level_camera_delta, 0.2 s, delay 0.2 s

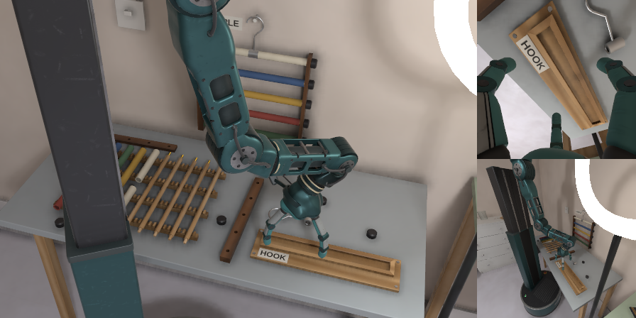R 162 960 865, 1 100 0, 97 -1 24, 133, tips 0 -75 153, 65 37 153, -65 37 153. Base. Camera 1759, 1 64 76, 100 -2 0

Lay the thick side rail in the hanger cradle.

R448486555501528498473t500510500i486492500m514492500 B500500500
